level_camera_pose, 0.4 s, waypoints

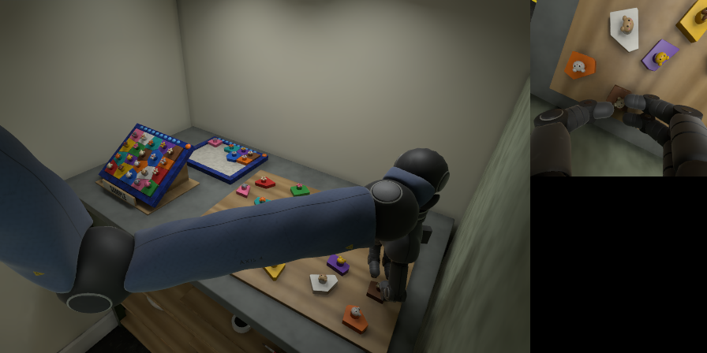R 248 515 416, 0 100 0, 14 0 99, 14, tips 0 -19 159, 15 17 160, -15 17 160. Base. Camera 563, 1 54 84, 100 -2 0
R562629354500600500514500599014t500500500i500500500m500500500 B500500500

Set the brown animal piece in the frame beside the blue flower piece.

R562631354500600501514499599019t500497500i500503500m500503500
